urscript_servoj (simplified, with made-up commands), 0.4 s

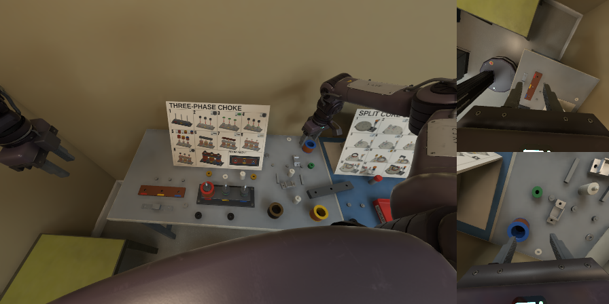R joints 91 55 -123 60 -61 16 88, 519 -499 95, 0 0 -100, -19 98 0, 66. L joints 136 61 -132 104 -84 19 36, 456 354 315, 0 0 -100, 100 -1 0, 41. Torso joints 871. Base. Camera 126 -18 711, 55 -14 -82, -24 -97 0
right: servoj([1.5865, 0.9622, -2.1477, 1.0502, -1.0729, 0.2764, 1.5334])
right: rq_move(101)
left: servoj([2.3717, 1.0675, -2.3120, 1.8216, -1.4666, 0.3401, 0.6197])
left: rq_move(160)
set_torso([0.871])
set_base([0.000, 0.000, 0.0000])

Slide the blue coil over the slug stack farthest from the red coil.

right: servoj([1.5114, 0.8934, -2.1510, 0.8186, -1.0547, 0.3832, 1.4994])
left: servoj([2.3726, 1.0701, -2.3125, 1.8246, -1.4673, 0.3390, 0.6203])
set_base([0.000, 0.000, 0.0002])
